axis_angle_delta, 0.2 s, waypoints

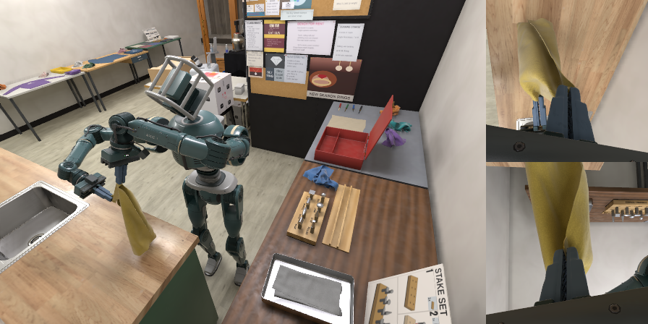R 410 -212 345, 3 88 -47, -98 -6 -18, 2. L 429 -69 493, 30 -23 -93, 93 -16 34, 2. Base. Camera 847 568 1005, -74 -30 -61, -33 94 -7

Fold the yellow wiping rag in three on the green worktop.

right position: 0.2 1.9 -1.3; rotation: 0.58 0.52 -0.62 6.4; gripper: 0.0
left position: -0.2 0.2 0.6; rotation: 0.81 -0.44 0.38 3.9; gripper: 0.1
base: 0.0 0.0 0.0
